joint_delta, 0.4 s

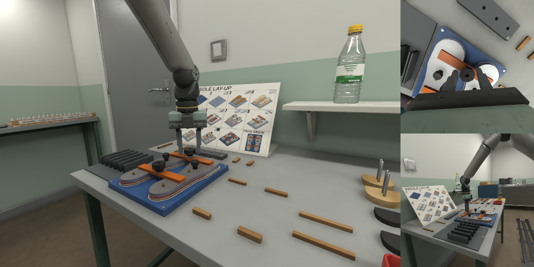R joints -22 47 -13 93 14 42 145, 592 121 47, 0 0 -100, 60 -80 0, 44. Torso joints 509. Base. Camera 169 -235 222, 78 58 -22, 59 -81 -3

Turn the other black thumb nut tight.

R581492616501372489087500 B500500500
